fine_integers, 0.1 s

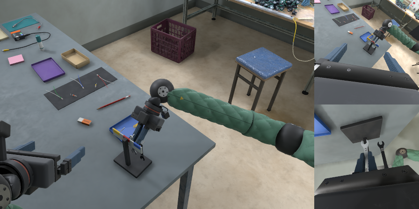R 898 186 99, -20 71 -68, -96 -28 -1, 10. L 780 447 382, 59 -61 -53, -70 -71 4, 110. Camera 361 462 851, 60 -41 -69, -57 -82 0
89798,18643,9897,-20059,14991,8691,995,77996,44679,38231,22748,-8972,12290,11000

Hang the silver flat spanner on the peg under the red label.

89654,19021,9701,-20051,14995,8687,621,77994,44671,38242,22748,-8984,12301,11000
